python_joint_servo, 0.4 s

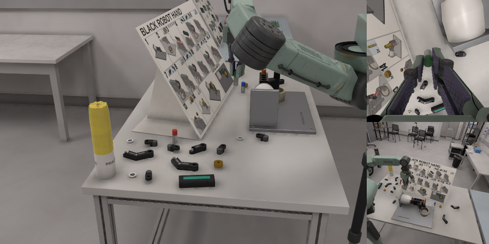R joints -40 114 66 118 58 98 26, 556 -165 195, 1 1 -100, -93 37 -1, 14. Torso joints 619. Base. Camera 503 1105 609, 16 -89 -43, -99 -17 -2
arm.servo_j([-0.701, 1.986, 1.160, 2.065, 1.021, 1.709, 0.461])
arm.gripper.move(0.014)
torso.move(0.619)
base.move(0.000, 0.000, 0.000)

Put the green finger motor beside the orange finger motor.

arm.servo_j([-0.355, 1.982, 1.187, 2.014, 1.034, 1.709, 0.142])
arm.gripper.move(0.000)
